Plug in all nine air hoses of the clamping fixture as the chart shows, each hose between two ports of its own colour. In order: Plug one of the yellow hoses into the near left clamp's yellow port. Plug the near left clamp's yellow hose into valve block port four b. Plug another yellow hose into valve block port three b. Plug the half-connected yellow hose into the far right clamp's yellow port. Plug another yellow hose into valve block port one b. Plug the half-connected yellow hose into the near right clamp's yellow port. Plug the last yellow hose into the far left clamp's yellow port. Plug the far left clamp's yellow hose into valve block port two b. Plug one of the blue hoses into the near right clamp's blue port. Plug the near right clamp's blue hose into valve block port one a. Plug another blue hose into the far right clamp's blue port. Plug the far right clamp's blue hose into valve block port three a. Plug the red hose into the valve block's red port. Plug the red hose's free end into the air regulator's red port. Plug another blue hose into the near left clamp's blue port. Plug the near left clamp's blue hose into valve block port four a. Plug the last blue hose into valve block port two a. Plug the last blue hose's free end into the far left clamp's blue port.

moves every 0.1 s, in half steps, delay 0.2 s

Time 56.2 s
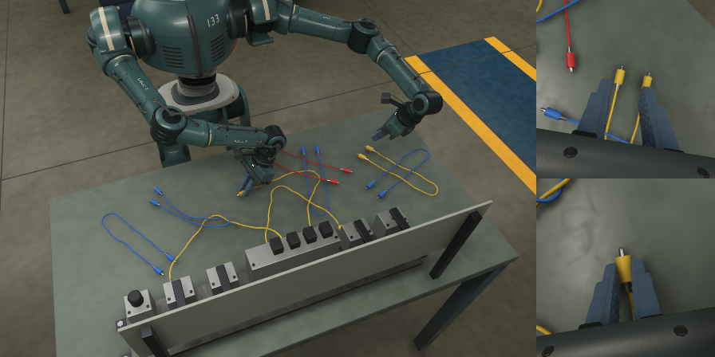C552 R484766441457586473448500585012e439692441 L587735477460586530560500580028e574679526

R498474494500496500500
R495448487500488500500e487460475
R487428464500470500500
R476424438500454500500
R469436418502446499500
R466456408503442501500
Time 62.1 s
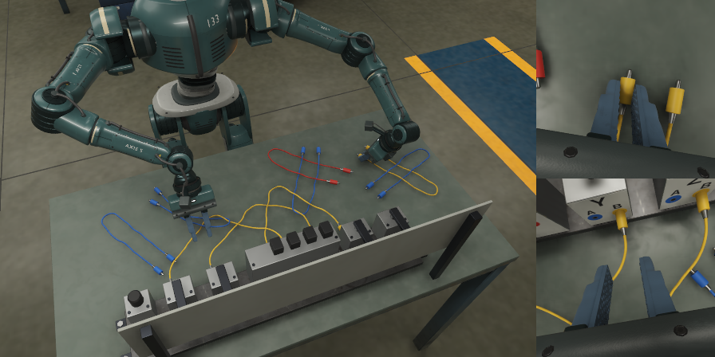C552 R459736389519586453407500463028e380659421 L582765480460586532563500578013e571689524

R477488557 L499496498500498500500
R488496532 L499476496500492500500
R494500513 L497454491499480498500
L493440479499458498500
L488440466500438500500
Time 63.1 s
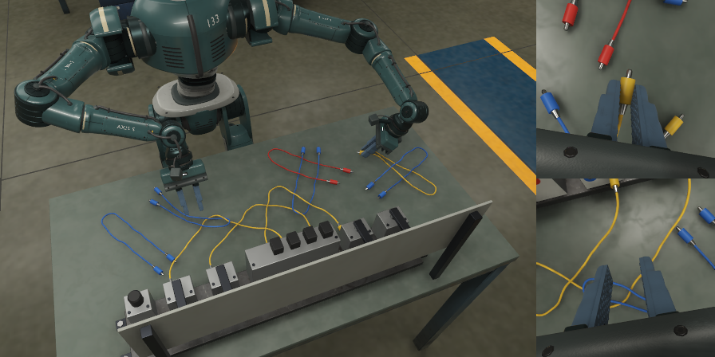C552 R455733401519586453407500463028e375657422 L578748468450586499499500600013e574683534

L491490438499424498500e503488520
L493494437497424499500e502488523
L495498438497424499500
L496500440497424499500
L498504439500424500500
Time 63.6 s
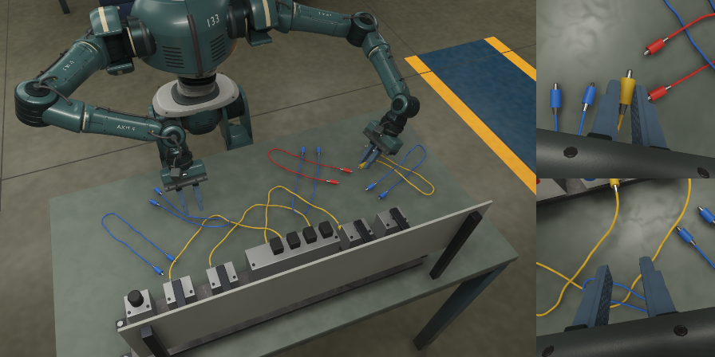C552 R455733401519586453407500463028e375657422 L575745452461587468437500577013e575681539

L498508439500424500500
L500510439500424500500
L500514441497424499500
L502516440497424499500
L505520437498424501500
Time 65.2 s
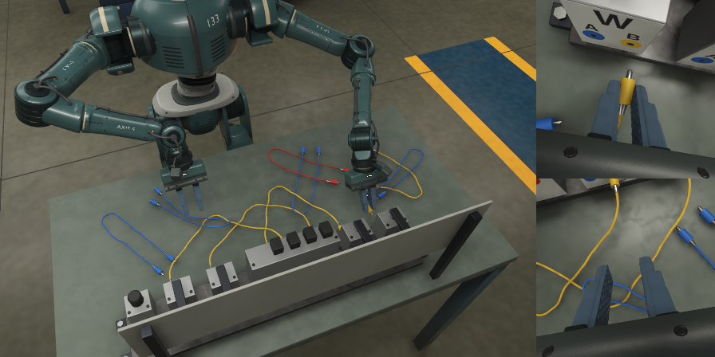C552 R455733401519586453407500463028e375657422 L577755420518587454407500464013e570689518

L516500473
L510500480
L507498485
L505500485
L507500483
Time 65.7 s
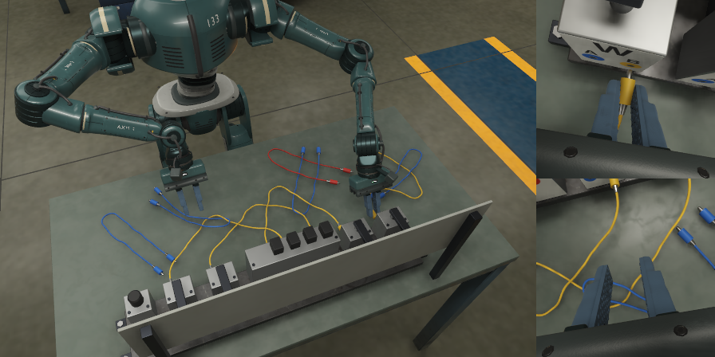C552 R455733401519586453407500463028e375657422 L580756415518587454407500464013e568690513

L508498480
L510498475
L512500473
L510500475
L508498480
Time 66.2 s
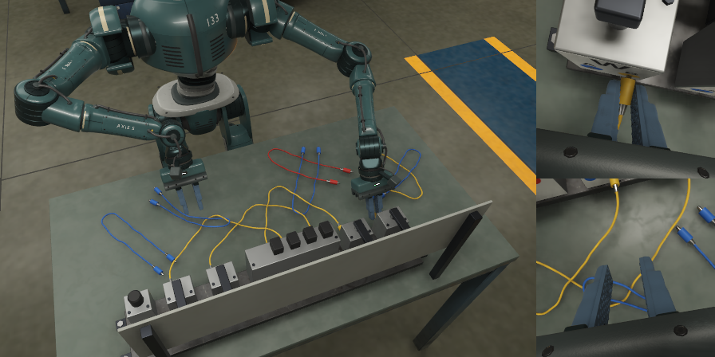C552 R454733402519586453407500463028e375657422 L581756413517588456407500464013e567690509

hold
L507498483
L502498495
L499498504
L498498505
L498498505
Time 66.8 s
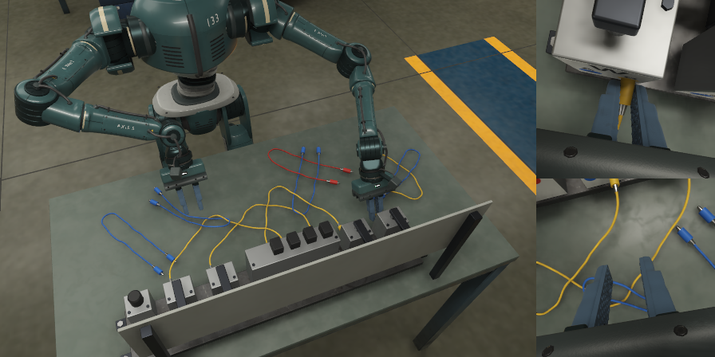C552 R455733401519586453407500463028e375657422 L581756413518587455407500464013e567690511

hold
hold
L498498505500500500515
hold
hold
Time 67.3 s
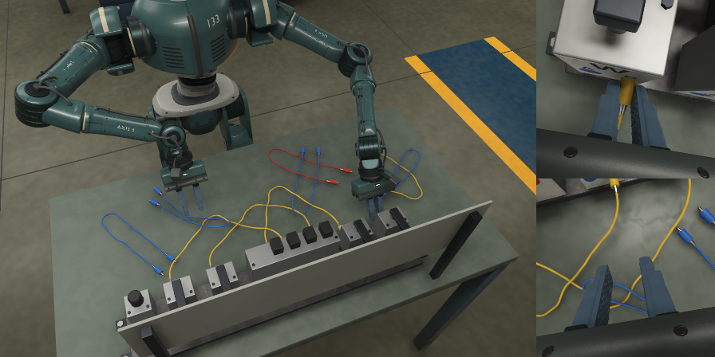C552 R455733401519586453407500463028e375657422 L581756413518587453407500464014e568690511

hold
L500500500
hold
L498488507500504500500
L496468518500510500500
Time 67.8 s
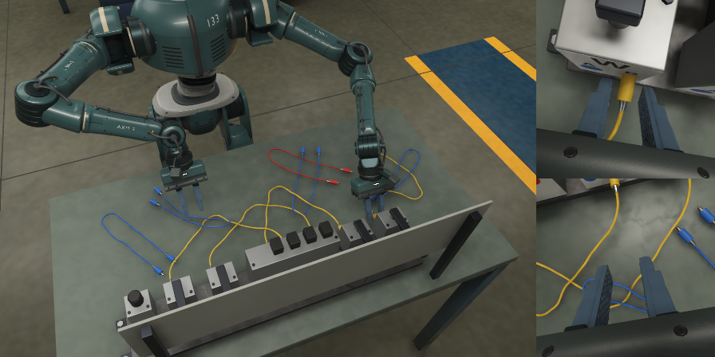C552 R455733401519586453407500463028e375657422 L581756413518587453407500464028e568690512

L495450534500526500500
L494444551500548500500
L496450563503564501500
L501460570503572501500
L504470571501574502500
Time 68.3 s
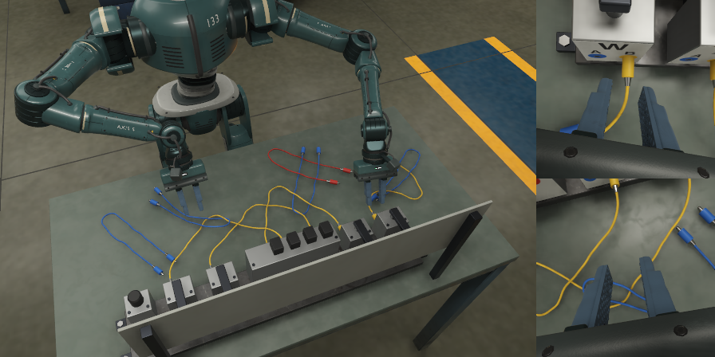C552 R455733401519586453407500463028e375657422 L580744423503587450400500494028e573684525

L506480572501574502500
L506484572501574502500
L508490571503574501500
L511494573500572500500
L512498572501572502500e501492502
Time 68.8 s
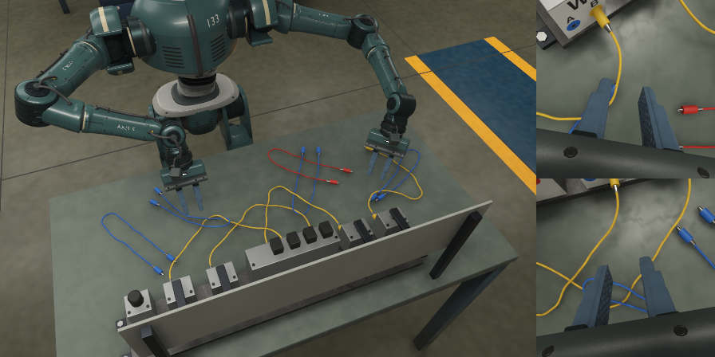C552 R455733401519586453407500463028e375657422 L581738442472587459417500556028e575681536

L513502574503574501500
L514502571502574499500
L516508575500574500500
L520510576501574502500
L521516578503574501500
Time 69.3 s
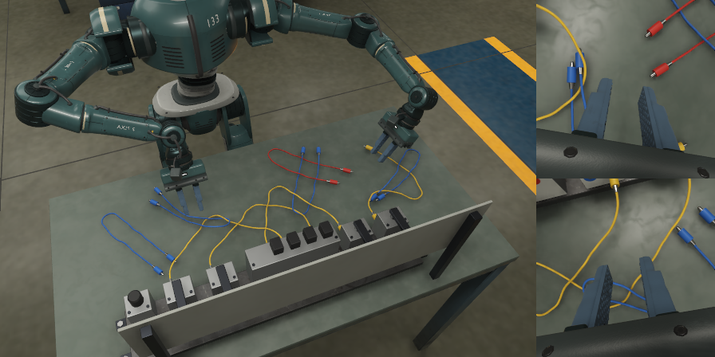C552 R455733401519586453407500463028e375657422 L585739461453587483467501595028e575680534

L523520577502572499500
L525526578502570499500
L528536579500572500500
L524544568501562502500
L517548549502544499500
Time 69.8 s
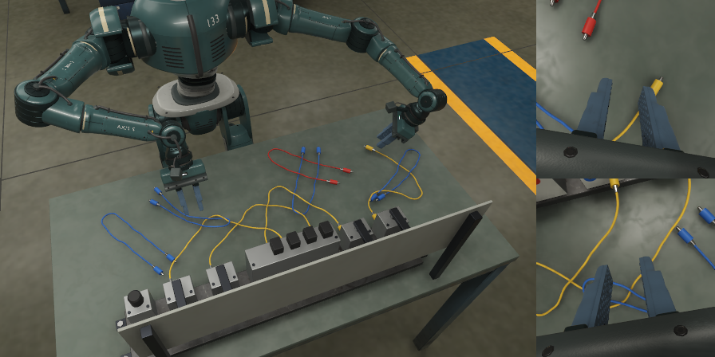C552 R455733401519586453407500463028e375657422 L592745480452587515531501595028e574682531

L512540528502524499500
L506522511500510500500
hold
hold
L500498500
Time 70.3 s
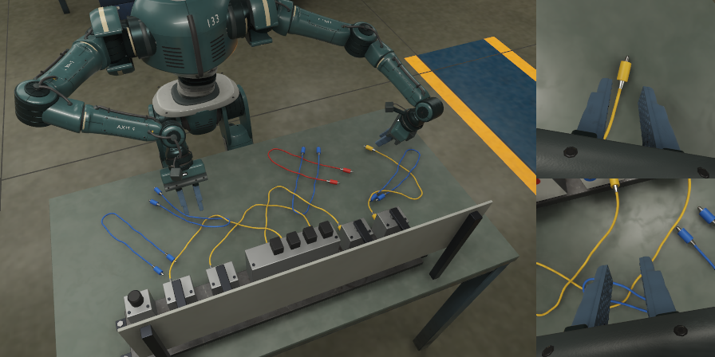C552 R455733401519586453407500463028e375657422 L595753487456586525550500586028e573685530

L496510501500502500500
L486534503500506500500e499504498
L479550507502506499500
L478550510
L483540512
L486528509
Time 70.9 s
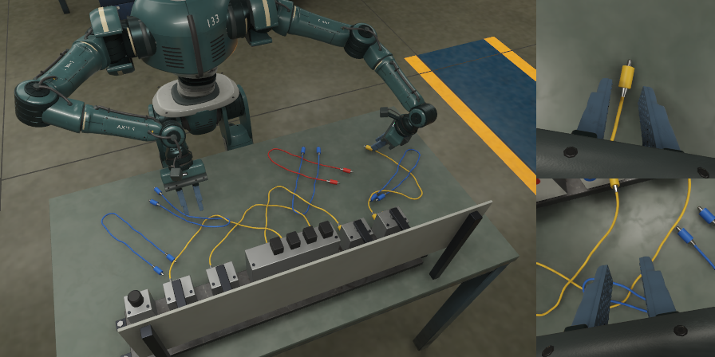C552 R455733401519586453407500463028e375657422 L591761489457586527553499585028e573687530

L492516507
L494510502
L498504501500500500472
hold
hold
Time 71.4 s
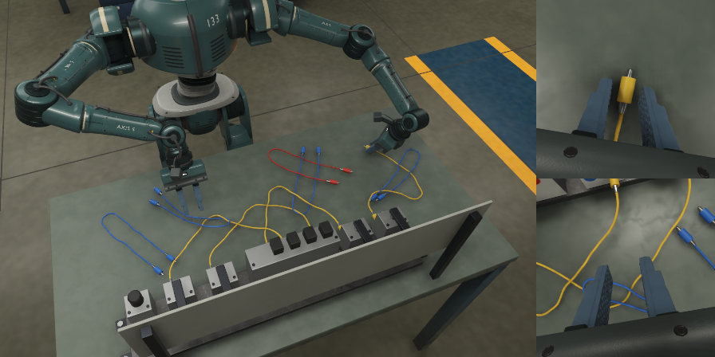C552 R455733401519586453407500463028e375657422 L589765490457586527553499585028e573688532

L500500500
hold
hold
L497486497500498500500
L490460491500492500500
L476440473498476501500
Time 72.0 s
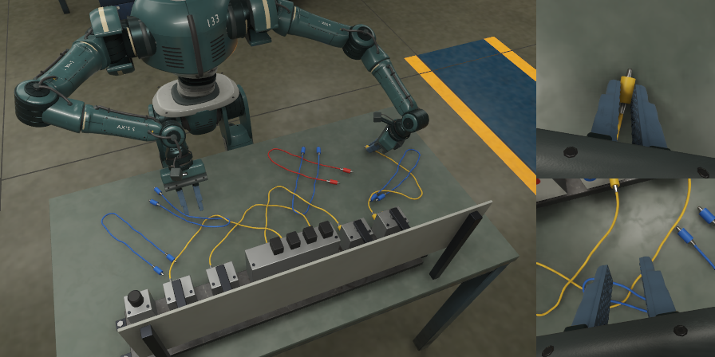C552 R455733401519586453407500463028e375657422 L589765490457586527553499585013e573688532

L454434448498458501500
L436440427500444500500
L429454419500438500500
L429468417498434501500
L431478418498432501500
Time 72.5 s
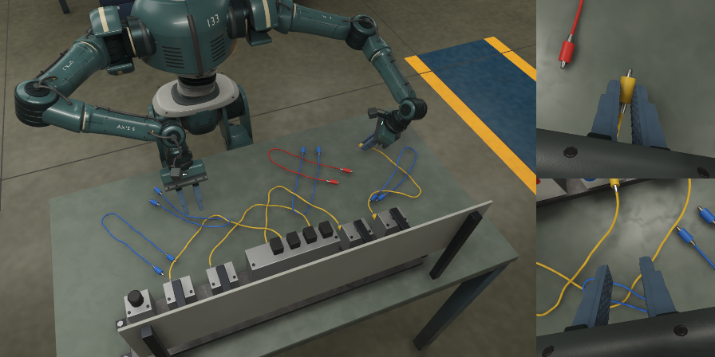C552 R455733401519586453407500463028e375657422 L576750476451587509518499598013e574683538

L433486417498432501500e501488510
L435490417498432501500
L437492416498432501500
L439496417497430499500
L440498419499430498500
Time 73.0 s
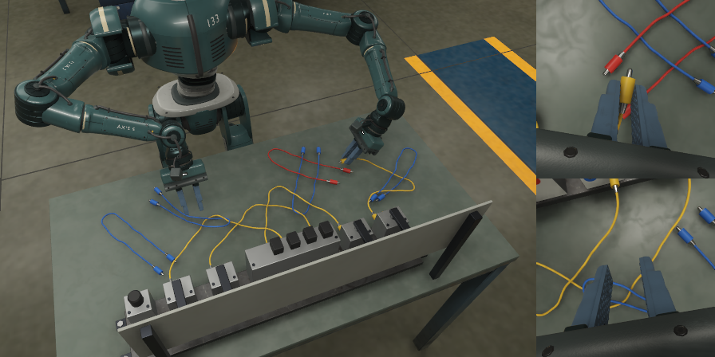C552 R455733401519586453407500463028e375657422 L559745456454586479458500591013e574681539

L442500419500430500500
L444502418498430501500
L444504420497430499500
L442504419497430499500
L444506418498430501500
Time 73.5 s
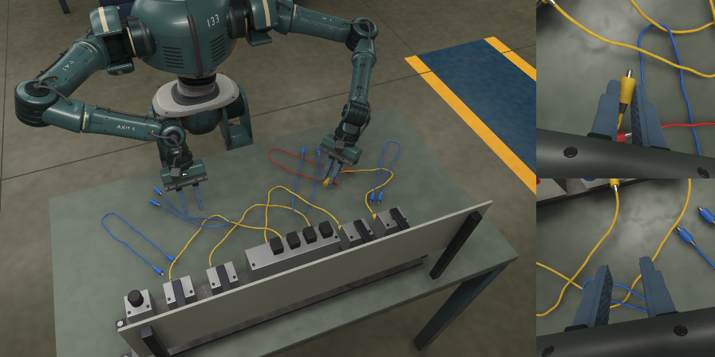C552 R455733401519586453407500463028e375657422 L543746435475587457413500550013e573685531

L444510418498432501500
L445514415500432500500e457538394
L446518413500434500500e441538387
L449522408498436501500e426538384
L460528416498446501500
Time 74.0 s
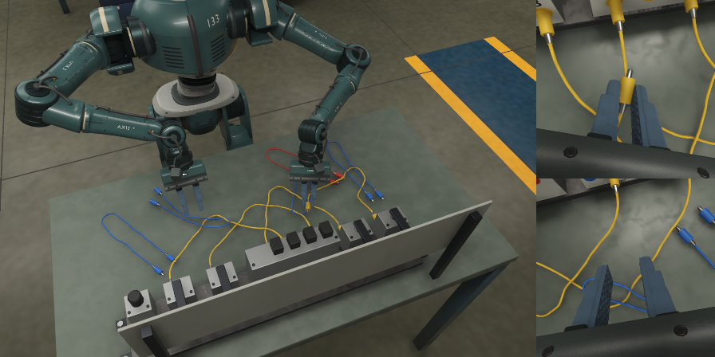C552 R455733401519586453407500463028e375657422 L528749413504587451400500492013e563694505

L476532430500462500500
L490526455500478500500
L499514479
hold
hold
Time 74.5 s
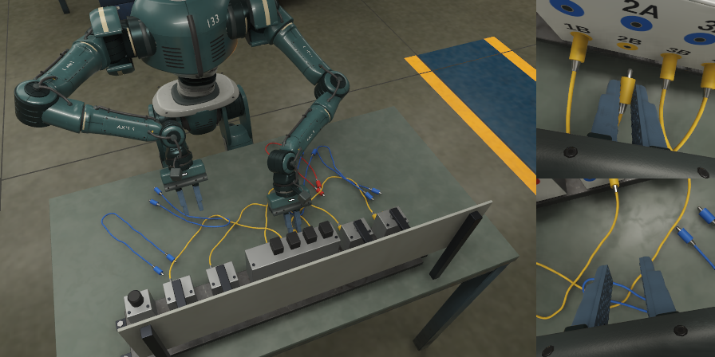C552 R455733401519586453407500463028e375657422 L522755398518587454407499464013e549700489

hold
hold
R496502506500484500500 L509502495502498499500
R491504512500464500500 L517504488502496499500
R487506517500444500500e444492515 L515502482
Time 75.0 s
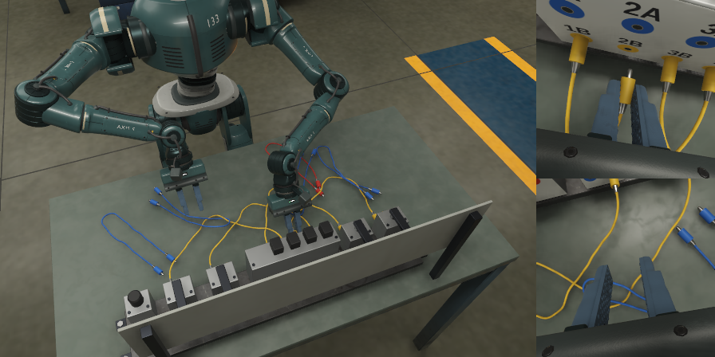C552 R454733402520586454408500460028e374657422 L523755398518587454407500463013e549700489

R484506520500430500500e441488520 L509500484
R483506525502424499500 L507498485
R483506525502424499500 L505500485
R483508523500428500500 L505500483
R484506520500430500500 L509500482
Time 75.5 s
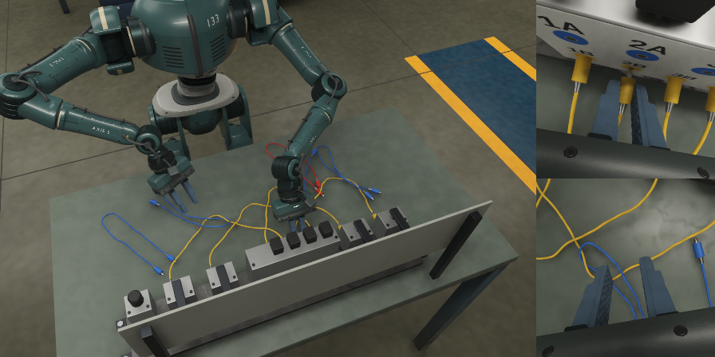C552 R450735407542587474447500415028e360655427 L525756394518587455407500462013e547699486

R486506520500432500500e476510510 L509500478
R487506517500432500500e474534509 L512500475
R485510518500432500500e475552507 L512500475
R481510519500428500500 L510500480
R479508520500424500500
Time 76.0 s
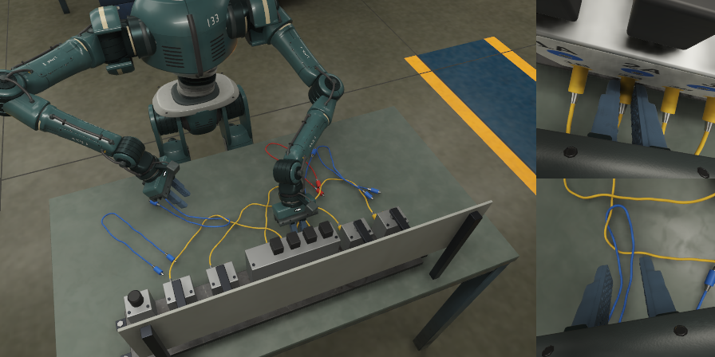C552 R446736413550587502504500400028e352660430 L526756392518588456407500462013e545699484

R479510520500420500500
R479510518500420500500
R479512518500422500500e528514484
R476512517500422500500e534508482
R476510515500424500500e538506482
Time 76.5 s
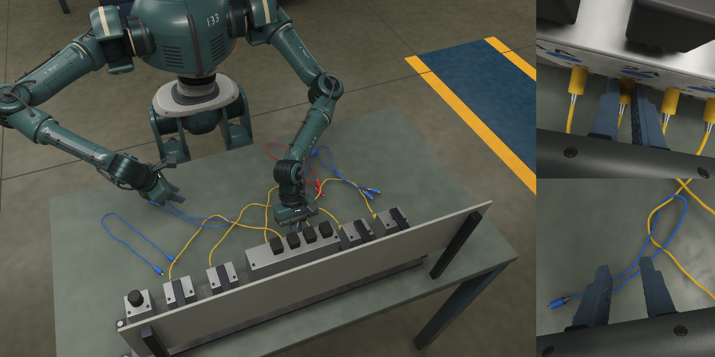C552 R440738419537587533567500426028e355667428 L526756392518588457407500462013e545699484

R475512513502422499500e540506482 L507500485
R474512511502424499500 L503500497
R474512511500424500500 L499498504
R472512512498422501500 L498498507
R470512512498422501500e540498486
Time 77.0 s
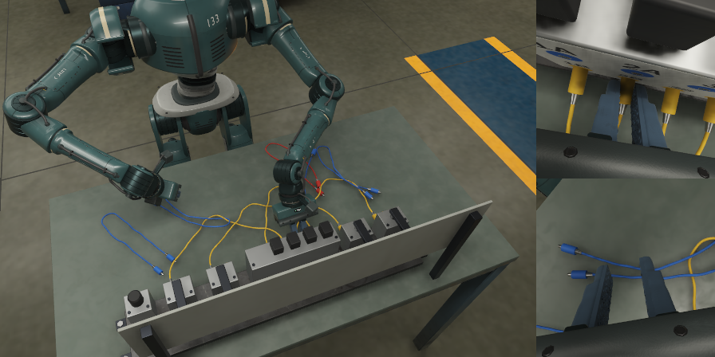C552 R434741422508587550599500485028e365669424 L526756392518587455407500462013e546699485

R470514512500424500500e538496489 Le502496499
R472514512500424500500e535496490
R474516509500424500500
R473518507500424500500
R475520507500424500500
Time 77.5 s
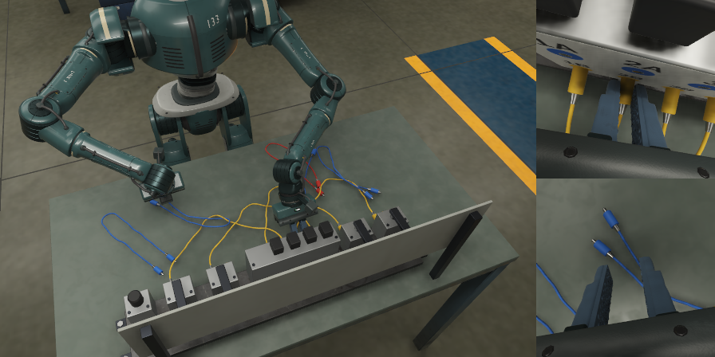C552 R427745425474587542585500552028e374669421 L526756392519587454407500462013e546700485

R477526506500430500500e524498496
R483530506500448500500e520504497
R491528503499468498500
hold
hold
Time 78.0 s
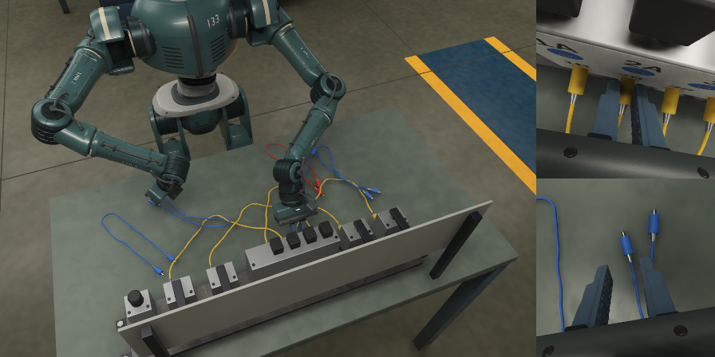C552 R422752426456587524547500588028e379670420 L526756392518587454407500462013e546699485

R501498502500500500500
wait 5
R499500503
hold
hold
hold
R488524508 L498498507502500499515
R478548516501500502500
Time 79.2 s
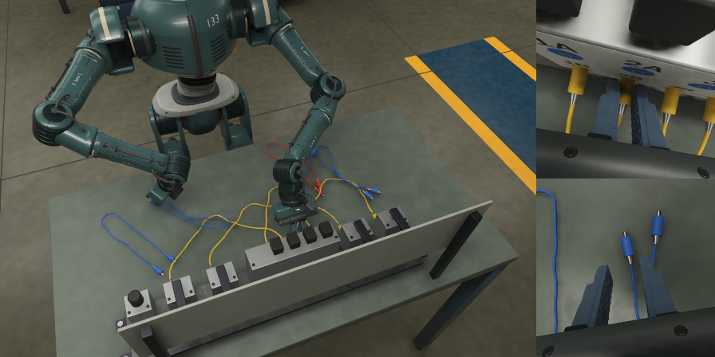C552 R422752427456587523546500589028e379671421 L526756392518587454407500462013e546699486

R473556520
R477546512 L499498503
R484534508 L495482510500506500500
R487524507 L486460522500516500500
R493514505 L474448535500538500500
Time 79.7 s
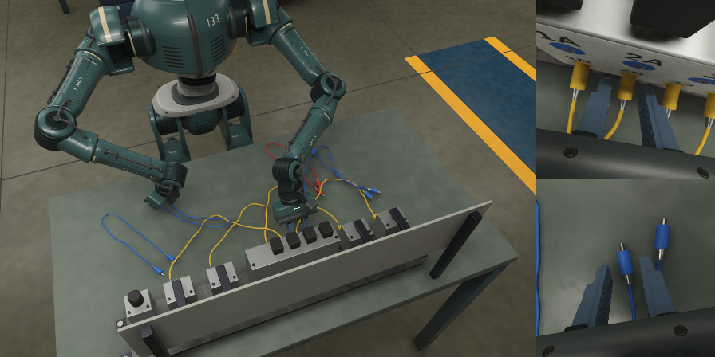C552 R416764430455586523546500589028e377677421 L525754394518587454407500464028e547698486

R496506501498502501472 L464448542501558502500
L459456546501568502500
R500500500500500500500 L456462549502572499500
L452470551502574499500e533474533
L452476551500574500500
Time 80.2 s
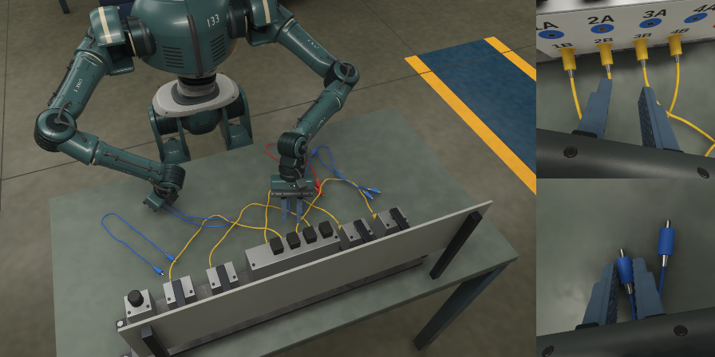C552 R415766431455586523546500589013e377678422 L517742405495587451401500512028e558693496

L454480550501574502500
R502496499 L455484552503574501500
R504478499500508500500e499484498 L455486552501572502500
R508458497500520500500 L455488552500572500500
R517446494500542500500 L455490554500574500500
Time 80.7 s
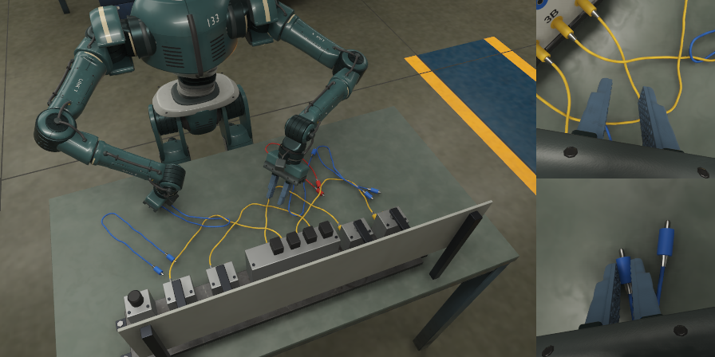C552 R415764431455586524548500588012e377677421 L505737418466587464428500570028e563690502

R525446493500560500500 L455492554502572499500
R533454486500570500500 L456496556503572501500
R538462482501572502500e488490502 L458496555501572502500
R544470480501572502500e490488501 L458496557500572500500
R547474477500572500500e490494501 L458496557500572500500e484496472
